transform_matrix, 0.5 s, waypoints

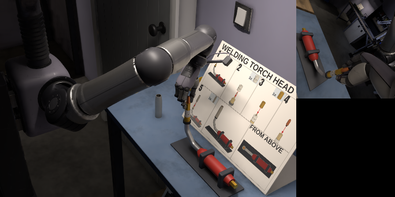R 418 -222 175, 1 0 -100, -91 -41 -1, 12, tips 13 22 104, 13 57 106, 5 37 64, -9 34 55. Base. Camera -165 -1022 894, 40 71 -58, 87 -49 -1
matrix: 0.407 -0.913 0.005 0.418 -0.913 -0.407 0.002 -0.222 0.001 -0.005 -1.000 0.175; gripper: 0.012; thumb: 0.013 0.022 0.104; index: 0.013 0.057 0.106; middle: 0.005 0.037 0.064; ring: -0.009 0.034 0.055
base: 0.000 0.000 0.000

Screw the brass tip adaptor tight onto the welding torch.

matrix: 0.988 0.151 -0.004 0.417 0.151 -0.988 -0.003 -0.224 -0.004 0.002 -1.000 0.176; middle: 0.005 0.037 0.063
